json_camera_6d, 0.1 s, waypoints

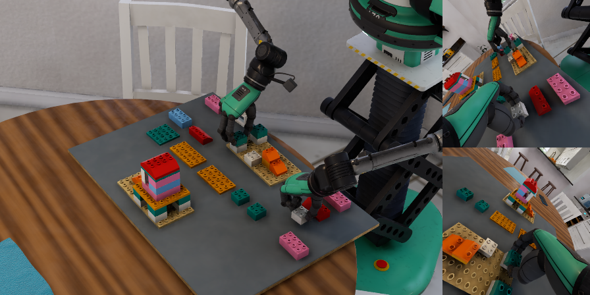R 43 -29 1819, 0 79 62, -83 35 -45, 27, tips 15 25 124, 24 67 126, 7 67 125, -10 43 56, -22 42 51. L 184 144 1623, -1 79 62, 62 49 -62, 26, tips 15 -28 123, 24 -68 125, 6 -68 125, -10 -40 63, -21 -39 56. Base. Camera 1162, 1 -79 -62
{"right": {"position": [0.043, -0.029, 1.819], "rotation": [0.564, 0.512, -0.648, -0.826, 0.346, -0.446], "gripper": 0.027, "thumb": [0.015, 0.025, 0.124], "index": [0.024, 0.067, 0.126], "middle": [0.007, 0.067, 0.125], "ring": [-0.010, 0.043, 0.056], "little": [-0.022, 0.042, 0.051]}, "left": {"position": [0.184, 0.144, 1.623], "rotation": [0.788, -0.377, 0.487, 0.616, 0.490, -0.617], "gripper": 0.026, "thumb": [0.015, -0.028, 0.123], "index": [0.024, -0.068, 0.125], "middle": [0.006, -0.068, 0.125], "ring": [-0.010, -0.040, 0.063], "little": [-0.021, -0.039, 0.056]}, "base": [0.000, 0.000, 0.000]}

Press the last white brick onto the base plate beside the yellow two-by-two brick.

{"right": {"position": [0.043, -0.026, 1.820], "rotation": [0.573, 0.509, -0.642, -0.819, 0.351, -0.453], "gripper": 0.011, "thumb": [0.018, 0.058, 0.112], "index": [0.022, 0.052, 0.121], "middle": [0.006, 0.051, 0.118], "ring": [-0.010, 0.043, 0.055], "little": [-0.022, 0.042, 0.051]}, "left": {"position": [0.172, 0.076, 1.644], "rotation": [0.529, -0.523, 0.669, 0.849, 0.329, -0.414], "gripper": 0.012, "thumb": [0.016, -0.049, 0.117], "index": [0.023, -0.056, 0.122], "middle": [0.006, -0.056, 0.121], "ring": [-0.010, -0.040, 0.059], "little": [-0.020, -0.040, 0.054]}, "base": [0.000, 0.000, 0.000]}
